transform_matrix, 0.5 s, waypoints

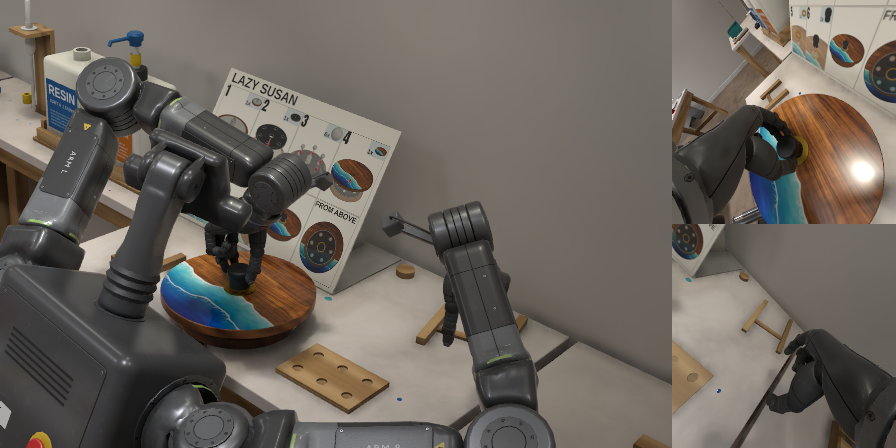R 572 -208 128, 0 1 -100, 95 32 1, 47, tips 15 4 123, 15 89 124, 6 43 74, -10 40 66, -22 39 60. L 461 151 89, 0 0 -100, -3 -100 0, 35, tips 15 -22 125, 24 -73 126, 6 -72 126, -10 -40 66, -21 -39 60. Camera -443 -940 890, 64 63 -45, 72 -69 7
right matrix: -0.315 0.949 0.003 0.572 0.949 0.315 0.009 -0.208 0.008 0.005 -1.000 0.128; gripper: 0.047; thumb: 0.015 0.004 0.123; index: 0.015 0.089 0.124; middle: 0.006 0.043 0.074; ring: -0.010 0.040 0.066; little: -0.022 0.039 0.060
left matrix: 1.000 -0.025 0.002 0.461 -0.025 -1.000 -0.001 0.151 0.002 0.001 -1.000 0.089; gripper: 0.035; thumb: 0.015 -0.022 0.125; index: 0.024 -0.073 0.126; middle: 0.006 -0.072 0.126; ring: -0.010 -0.040 0.066; little: -0.021 -0.039 0.060

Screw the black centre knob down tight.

right matrix: -0.315 0.949 0.002 0.572 0.949 0.315 0.010 -0.208 0.008 0.005 -1.000 0.128; thumb: 0.014 0.004 0.123; index: 0.015 0.090 0.124; ring: -0.010 0.041 0.066; little: -0.021 0.039 0.060
left matrix: 0.779 -0.627 -0.001 0.461 -0.627 -0.779 0.001 0.151 -0.001 0.000 -1.000 0.089; gripper: 0.017; thumb: 0.017 -0.048 0.117; index: 0.022 -0.058 0.122; middle: 0.006 -0.058 0.121; ring: -0.010 -0.040 0.063; little: -0.020 -0.039 0.056
